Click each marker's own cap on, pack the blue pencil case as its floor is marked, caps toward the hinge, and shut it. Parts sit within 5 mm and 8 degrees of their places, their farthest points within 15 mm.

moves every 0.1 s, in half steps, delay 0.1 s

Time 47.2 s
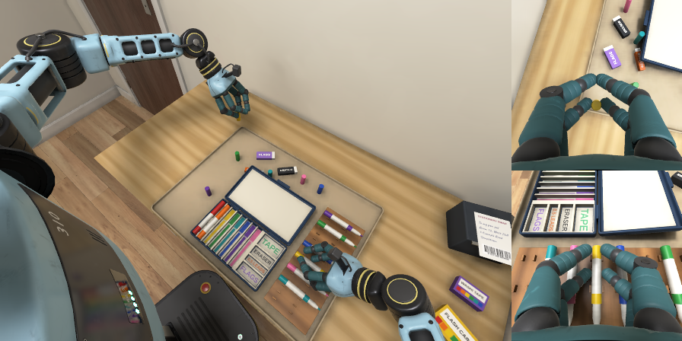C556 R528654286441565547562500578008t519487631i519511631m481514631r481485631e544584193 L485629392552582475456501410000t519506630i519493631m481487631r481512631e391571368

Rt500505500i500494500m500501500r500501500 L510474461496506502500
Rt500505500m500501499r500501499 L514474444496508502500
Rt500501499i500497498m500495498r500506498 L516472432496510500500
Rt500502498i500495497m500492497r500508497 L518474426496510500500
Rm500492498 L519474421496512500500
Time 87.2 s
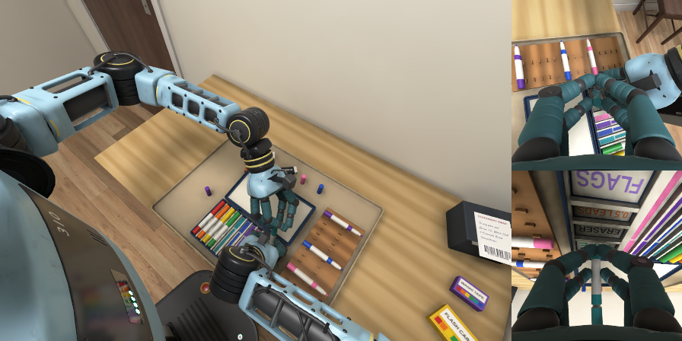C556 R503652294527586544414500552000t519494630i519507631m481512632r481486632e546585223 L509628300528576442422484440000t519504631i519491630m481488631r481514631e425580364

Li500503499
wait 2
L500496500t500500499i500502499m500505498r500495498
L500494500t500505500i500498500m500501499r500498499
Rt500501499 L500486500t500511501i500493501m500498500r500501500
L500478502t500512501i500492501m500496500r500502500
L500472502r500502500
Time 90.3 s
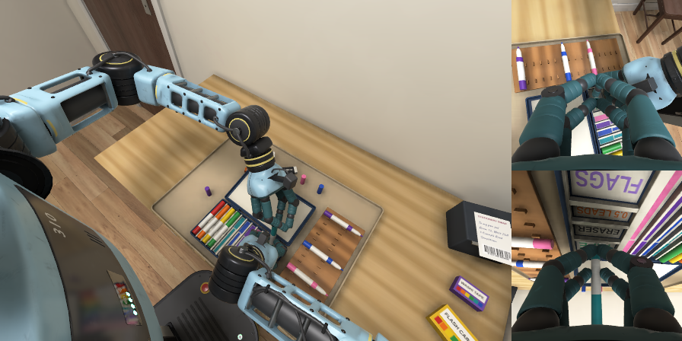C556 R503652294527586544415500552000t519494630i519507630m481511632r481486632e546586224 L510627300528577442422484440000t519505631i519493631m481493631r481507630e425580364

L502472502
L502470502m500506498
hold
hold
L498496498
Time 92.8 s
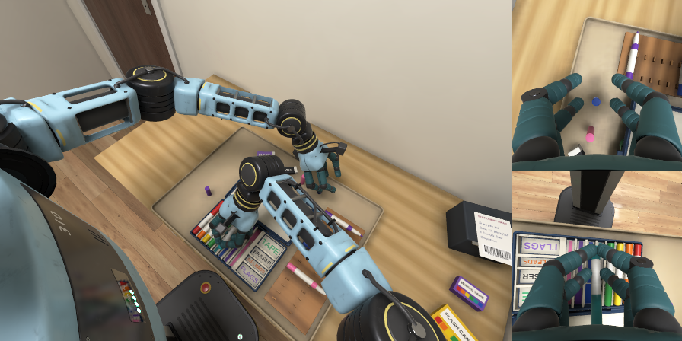C556 R476646298456584469421480558000t519494630i519507630m481511632r481486632e536590246 L545644336551582474456500410036t519526631i519474631m481474631r481526631e442583354

R484536504
R494532499t500503499e487510510
R498522498
R500512498500500500500
hold
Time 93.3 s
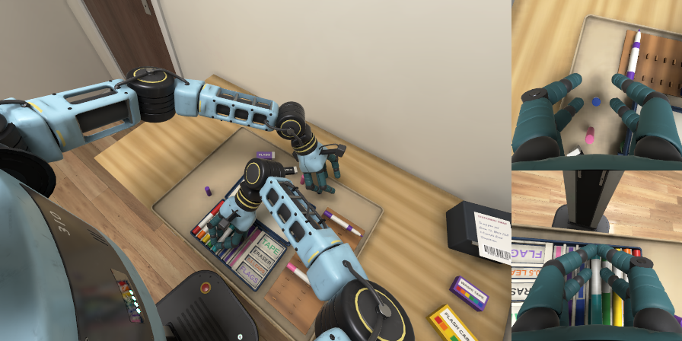C556 R473652299449577463423478559000t519494630i519507630m481511632r481486632e530595250 L545645336552582475456500410036t519526631i519474631m481474631r481526631e442583354

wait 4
Rt500502499
L500498496
R498500498
hold
hold
R500498498 L498508500t500495500i500505500m500505500r500496500
R500496498t500498500i500501499m500497498r500504498 L500518502
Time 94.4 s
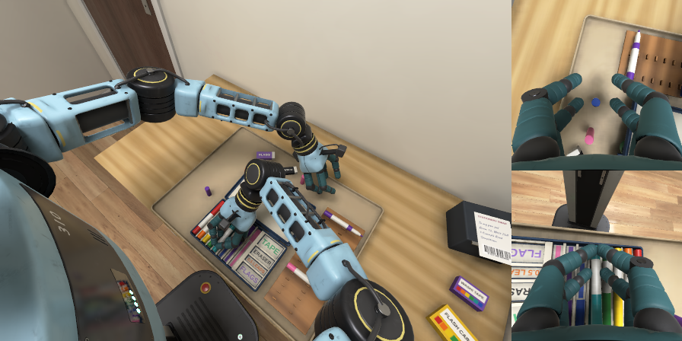C556 R473653299449577462423478559000t519494630i519507630m481511632r481486632e530595250 L546645336552582475456500410036t519526631i519474631m481474631r481526631e442583354

Rt500489501i500510500m500505499r500497499 L500526500t500495500i500505500r500495500
R500494498t500483501i500516501m500510499r500492500 L500530500t500495500i500505500m500505500r500496500
R498492498t500485501i500515501m500511500r500491500 L498526498t500495500i500505500m500505500r500496500
R500484498m500508500 L498520498t500495500i500505500r500496500
R504470498500504500500t500497500 Lt500495500i500505500m500505500r500496500
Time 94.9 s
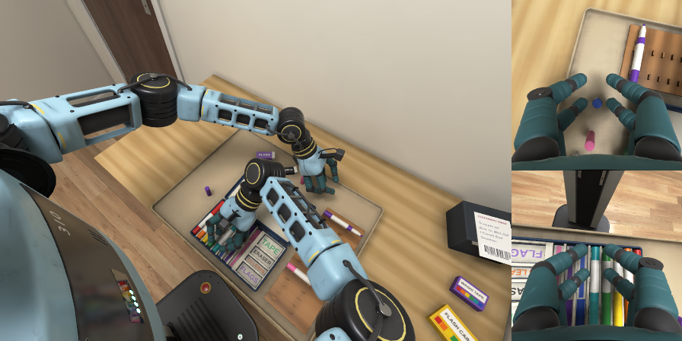C556 R473652299449577462423478559024t519479631i519519631m481519631r481480631e530594250 L546650336551582475456500410021t519518631i519481631m481481631r481520631e443586352

R512458497498508500500 Lt500495500i500505500m500505500r500496500
R530458495496524502500t500501500 Lt500495500i500505500r500496500
R549466490493538505500 Lt500495500i500505500m500505500r500496500
R571480488491554507500i500499500 Lt500495500i500505500m500505500r500496500
R587490486489566509500 Lt500495500i500505500m500502500r500501500
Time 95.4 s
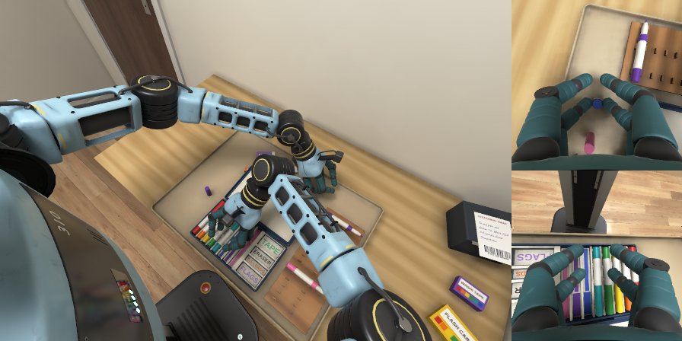C556 R477646298445576467430478568031t519477631i519524631m481523631r481477631e535592246 L546651336552582475456500410007t519511631i519488631m481487631r481515631e443586352

R597496485487572510500 Lt500495500i500505500m500499500
R601498482487576510500e537494397 L498498498i500505500
R601498484487576510500e531488398 L498492498t500499499i500502499m500504499r500497499
R601498484487576510500 L498482498t500497498i500505497m500508497r500493498
R603498484487576510500 L498456498t500496498m500508498
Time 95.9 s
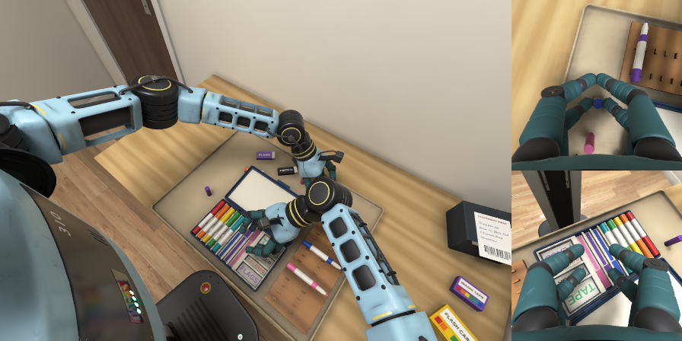C556 R496644296430571492471482594029t519477631i519523631m481523631r481477631e543592226 L546651336552582475456500410000t519506632i519492632m481487631r481516631e443586352

R603500484485578510500 L498432498i500505498
R603500484485578510500 L498414498
R603500484487576510500 L496410498t500497499
R601506484487574510500 L496426500
R597514487489572507500 L498450500
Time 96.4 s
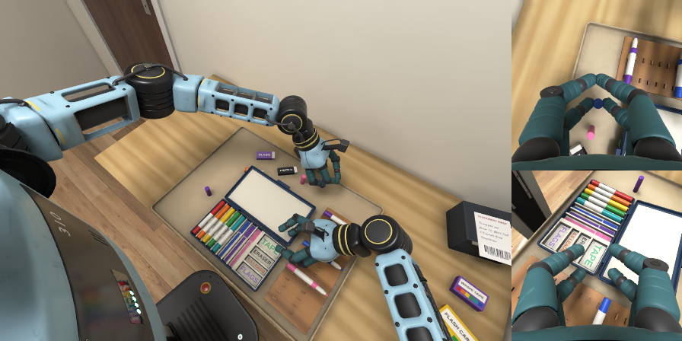C556 R517644295429566524524491597029t519477631i519523631m481523631r481477631e545590208 L546639336552582475456501410000t519505631i519493631m481489631r481515631e442580355

R581522489489560507500 L498472500
R561526491493546505500
R538522494494530503500
R518516496 Li500504499
R506508499 Lt500498499i500504499
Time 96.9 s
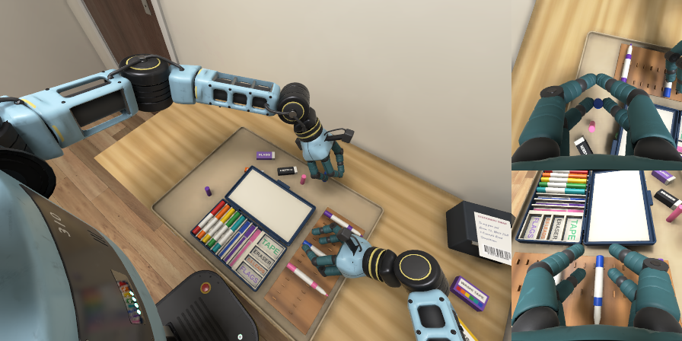C556 R532648293439565545559500580029t519477631i519523631m481523631r481477631e544589198 L546633336552582475456500410000t519505631i519493631m481489631r481515631e441577356

Li500504498
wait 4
R496498500
L496500500
hold
hold
L496498500
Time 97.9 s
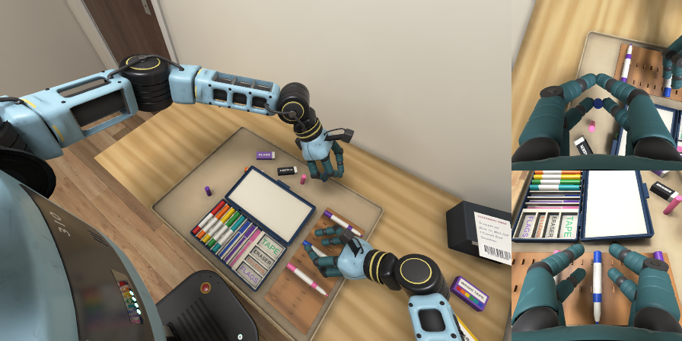C556 R533649293441566546562500579029t519477631i519523631m481523631r481477631e544589198 L546633336552582475456500410000t519506631i519493631m481489631r481515631e441577356

R498506500t500506500i500495500m500495500r500506500
R498518502500502500500
R500528502t500506500i500495500m500495500e499508510 L498494500
R500532500t500506500i500495500m500495500r500506500e499508510 L498488500
R498526500t500506500i500495500m500495500r500506500 L498484498
Rt500506500i500495500m500495500r500506500 L496478498t500498499
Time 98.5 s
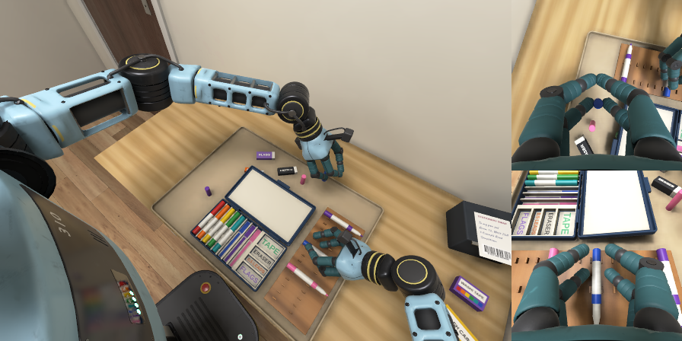C556 R534653293441566547562500578017t519484631i519517631m481518631r481483631e544590199 L546632336552582475456500410000t519506631i519493631m481489631r481515631e441577356

Rt500506500i500495500m500495500r500506500 L496476498i500503499
Rt500506500i500495500m500495500r500501500 L494474499
R498502500t500506500i500495500m500497500 L491474495498502500500
Ri500495500m500499499r500500499 L485474490498506500500
Ri500495500 L478474482496508500500i500503498
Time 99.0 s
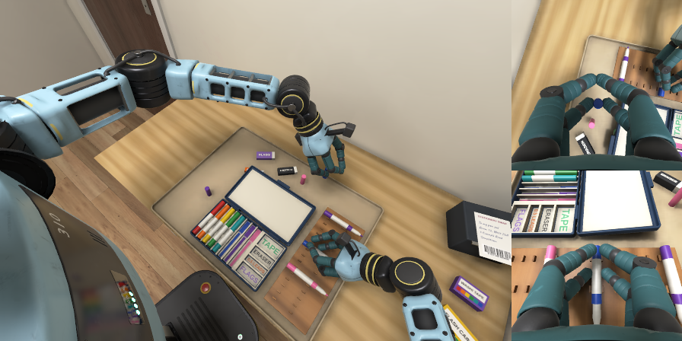C556 R534654293441566547562500578000t519494631i519510631m481513632r481486632e544591199 L545628336552582475456500410000t519506631i519493631m481489631r481515631e441575357

Rt500502499i500498499m500497499r500503499 L471474477496510502500
Rt500505498i500494497m500492498r500508498 L467474474496510502500
Rt500504498i500495497m500493498r500507498 L467472472496512502500e483486512
R498500500 L465474474496512500500e483488512
R498496500 L465474474496512500500e481488512
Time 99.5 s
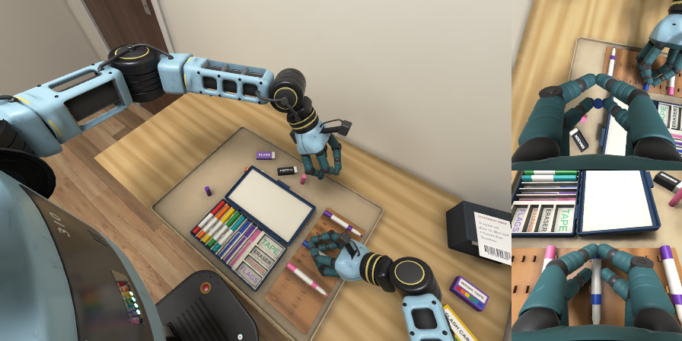C556 R534654293441566547562500578000t519496631i519508631m481512631r481486631e544591199 L540623331549582470450498413000t519505631i519492630m481489631r481515631e437573360

R498484500 L465476474494512501500
R498468500 L465478472494512503500
R492448499501496494500 L465482472494512503500
R484432500502488486500 L465486472496512502500
R470426499505476473500i500496498 L465492472496512502500
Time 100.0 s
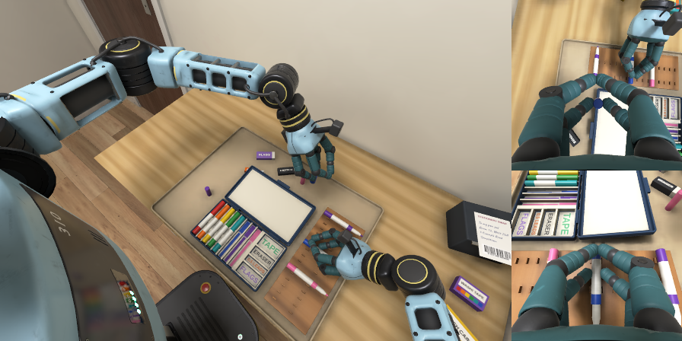C556 R534651293441566547562500578000t519496631i519508631m481512631r481486631e544589198 L534618326546581463444495418000t519505631i519492630m481489631r481515631e433572362

R456432501507462459500 L465496472496512500500
R446450502510452447500 L465498472494512501500
R440470503511444438500 L465500472494512501500
R438488501511440436500t500502499 L465500472496510502500
R439500499511440434500i500496498 L465500472496510502500
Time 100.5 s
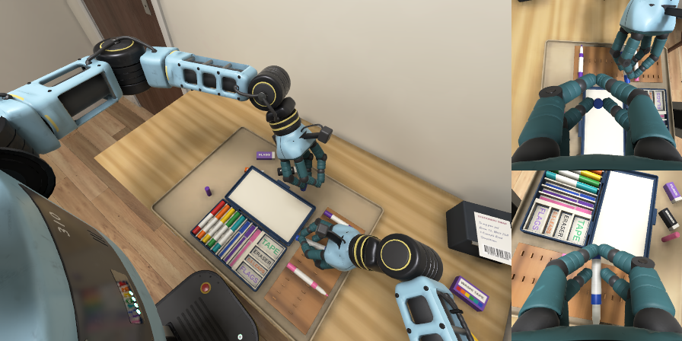C556 R526640293451579537538481590000t519496631i519509631m481512631r481486631e546583198 L527617320542580457437492423000t519505631i519492630m481489631r481515631e430572363

R441508499511440434500e510488535 L465500472496512502500
R445510498513440434500 L465498472494512503500
R446512500513438434500 L465498472494512501500
R449514498511438434500 L465498472496512500500
R452514499510438432500 L465500474496512500500
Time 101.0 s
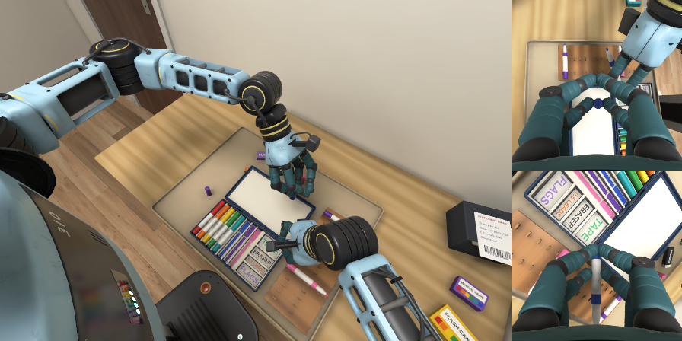C556 R515641293478593529486468594000t519496631i519509630m481512631r481486631e548581204 L520617314537579452432489428000t519505631i519492630m481489631r481515631e427573365

R454514499512440432500i500497499 L467500474496512502500
R458516501512440432500 L467500472496512502500
R460518501513440434500 L467502472496512502500
R464522502511442436500 L465504472496512502500
R468524504510448443500 L467506472494510503500
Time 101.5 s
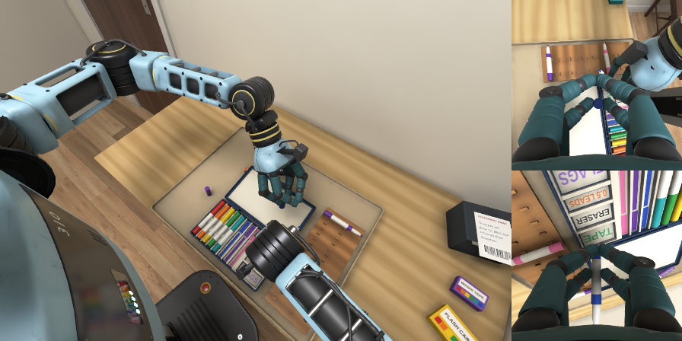C556 R507645293509594534436479574000t519496631i519509631m481512631r481486631e548583214 L514617309533578447426486434000t519505631i519492630m481489631r481515631e424574365

R474524503509458453500 L469506475496510500500
R482522502506470467500e494510533 L475506479496508500500
R490518499504482481500 L482506486
R496512498 L489504491
Li500504499e502496500
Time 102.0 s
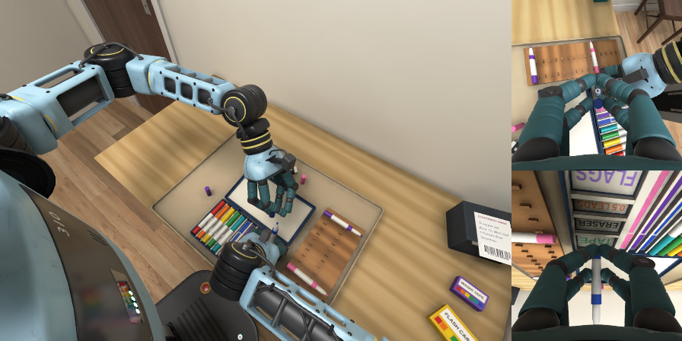C556 R503650294526586544415499553000t519496631i519509631m481512631r481486631e546586222 L508619304529577443422484439000t519505631i519492630m481489631r481515631e422576366

L498500496500502500500
hold
hold
hold
hold
hold
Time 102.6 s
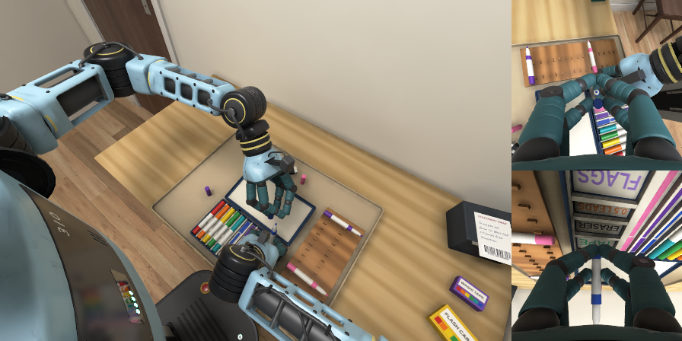C556 R503650294526586544414500552000t519496631i519509631m481512631r481486631e546586222 L508619304528577443422484440000t519506631i519492631m481489631r481515631e422576366

hold
R500500498 L500500498
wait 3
L511498489498500502500
L520500482
L522506479
L514514482
R498502498 L503526488
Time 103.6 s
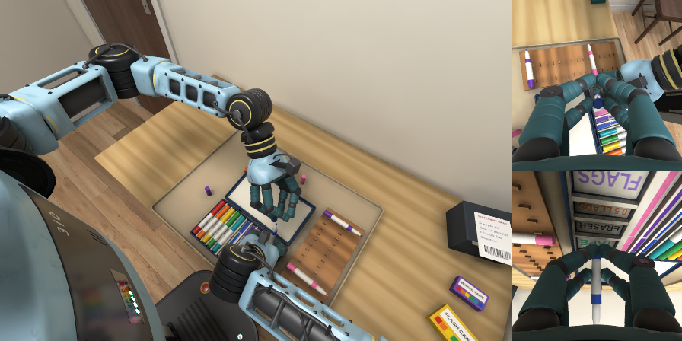C556 R503651294526586544414500552000t519496631i519509631m481512631r481486631e546586222 L511619302527577442422483440000t519506631i519492631m481489631r481515631e426576365

R498504498 L497534490
R498508500 L493540493
R498508500 L495542494
L495536494
R500504498 L495526494
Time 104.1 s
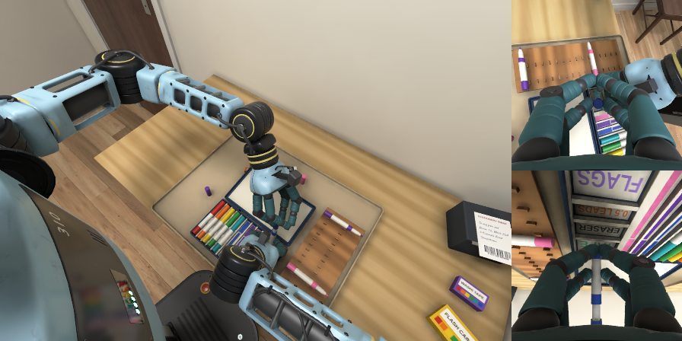C556 R503652294526586544414500551000t519496631i519509631m481512631r481486631e546587222 L511626300527577442422483440000t519506631i519492631m481489631r481515631e426579364

L496516496
Rt500501499
hold
hold
Rt500502499
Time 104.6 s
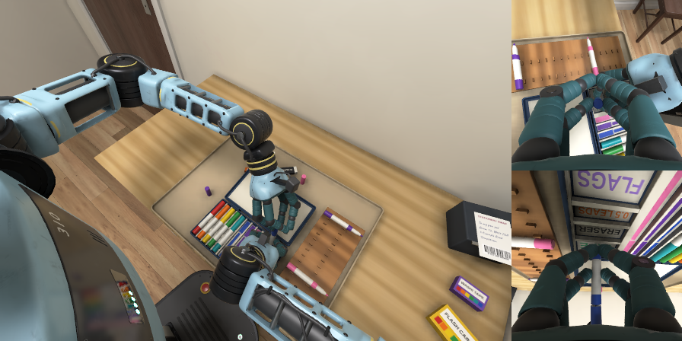C556 R503652294526586544414500551000t519495631i519509631m481512631r481487631e546587222 L511630300527577442422483440000t519506631i519492631m481489631r481515631e426581363

hold
Lt500499499i500503499
L500496498t500502499i500500499m500503498r500495499
L500492500t500508500i500494500m500498499r500499500
L500484500t500511501i500490501m500495500r500501500
L500478502t500509501i500491501m500495500
L500474502
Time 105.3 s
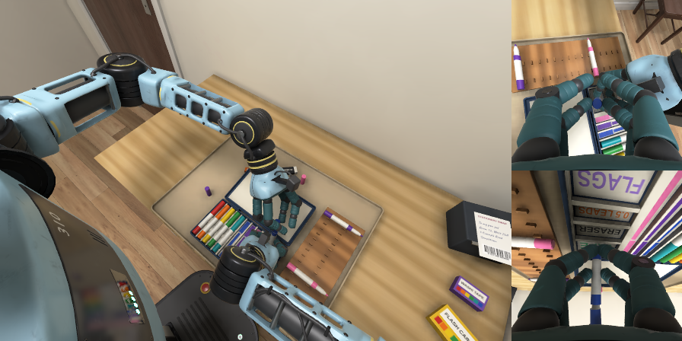C556 R503652294526586544414500551000t519495631i519509631m481512631r481487631e546587222 L511628300527577442422483440012t519514631i519486631m481486631r481516631e426580363

L500472504t500501500i500498500
L500478502
Ri500496498
Lt500499500i500501500
Lm500501500
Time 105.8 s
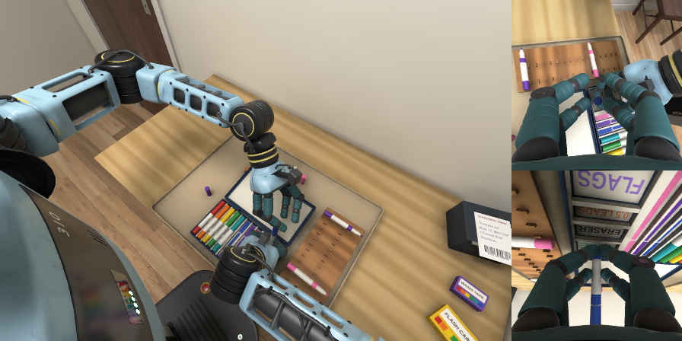C556 R503652294526586544414500552000t519495631i519508630m481512631r481487631e546587222 L511624300527577442422483440017t519517631i519483631m481483631r481516631e426579364

hold
Ri500497499
Lt500495500i500505500m500505500r500495500
L498500496m500505500
L497500494t500495500i500505500m500505500
L497504494t500495500i500505500m500505500r500495500
L497508494t500495500i500505500m500505500r500495500
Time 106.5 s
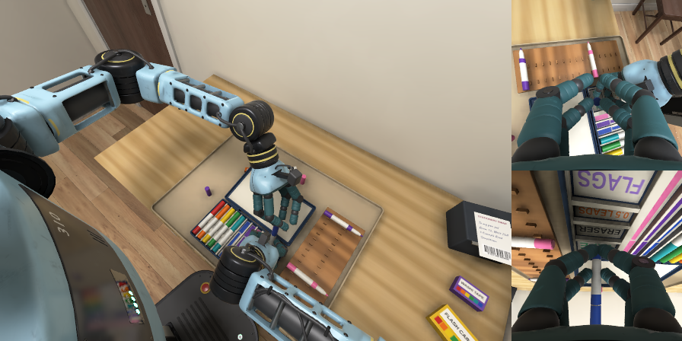C556 R503652294526586544414500552000t519495631i519508630m481512631r481487631e546587222 L511624300527577442422483440006t519511631i519489631m481489631r481512631e426579364

L496514496t500495500i500505500m500505500r500495500
L496518496t500496500i500505500m500505500r500495500
R498500500 L496520496t500497499i500504499m500504499r500497499
L498520496t500493497i500510496m500509496r500491496
R500500502 L498524496t500495498i500507497m500506498r500494498
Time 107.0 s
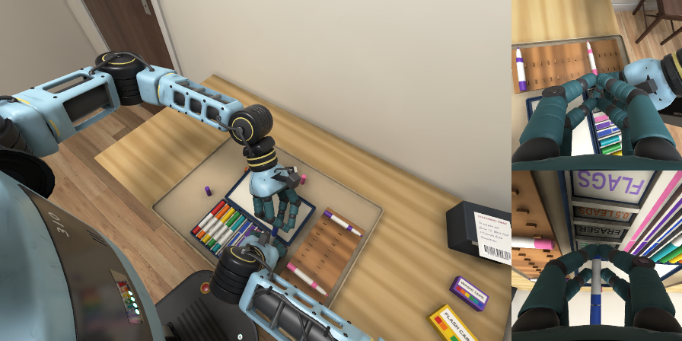C556 R503652294526586544414500552000t519495631i519508630m481512631r481487631e546587222 L511626299528577442422483440000t519506631i519493632m481494631r481508631e426580364

L498526496r500494498
L498526496m500505498
L498522496
R500500500 L498514496t500497498i500506497
R500500498 L498502496
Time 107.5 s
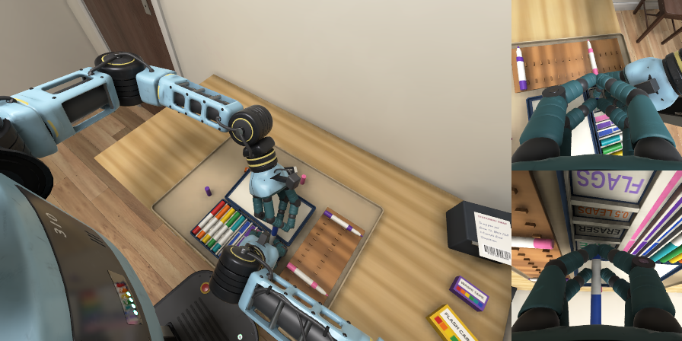C556 R503652294526586544414500552000t519495631i519508630m481512631r481486631e546587222 L511627300528577443422483440000t519505631i519493632m481494630r481507630e426580363

L500486498i500505497
L502472500e500482504
Rt500503499 L502470500
R498500498 L500476500t500497499i500505498
hold
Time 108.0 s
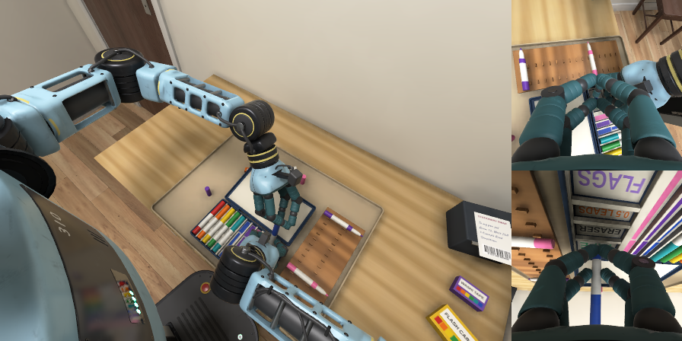C556 R503652294526586544414500552000t519496631i519509630m481512631r481486631e546587222 L511624300527577442422483440000t519506631i519493631m481494631r481507631e427578364

Rt500502499
hold
Lt500498499i500505498
L498498500i500504498m500505498
R498494498 L492492503t500504499i500498499m500499499r500501499
R498488498 L483484510502496500500t500514500i500487500m500488500r500512500
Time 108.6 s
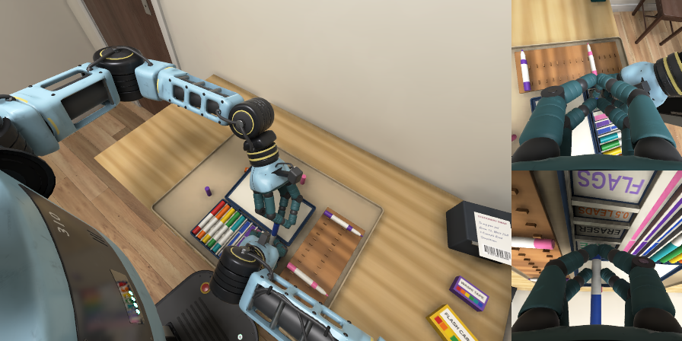C556 R503652294526586544414500552000t519496631i519509630m481512631r481486631e546587222 L511623300527577442422483440000t519506631i519493631m481494631r481507631e427577364

R498478500 L459472527506490499500t500520500i500480500m500481500r500519500
R494470501496500502500 L431466546508482497500t500517501m500482501
R482470500485500512500 L403470565510476497500i500489500m500488500r500511500
R470474501472498523500 L384480578512470497500
R456478503458498537500 L373492587512468497500t500501500m500498500
